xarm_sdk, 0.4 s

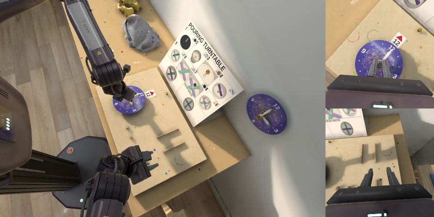R 431 -221 124, 62 1 -79, 2 -100 0, 39. L 449 103 77, 28 20 -94, 59 -81 0, 13. Base. Camera 390 -300 767, 24 36 -90, 91 -42 7
right.set_servo_cartesian([430.8, -220.7, 124.4, 179.7, -38.0, 1.2])
right.set_gripper_position(305)
left.set_servo_cartesian([449.1, 102.8, 77.1, -180.0, -20.3, 36.0])
left.set_gripper_position(101)
base.move(0.0, 0.0, 0.0)

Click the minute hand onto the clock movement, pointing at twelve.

right.set_servo_cartesian([430.7, -220.6, 124.0, 179.7, -38.0, 1.2])
left.set_servo_cartesian([449.7, 102.7, 74.7, -180.0, -20.3, 36.0])
left.set_gripper_position(194)
base.move(-0.2, 0.0, 0.0)
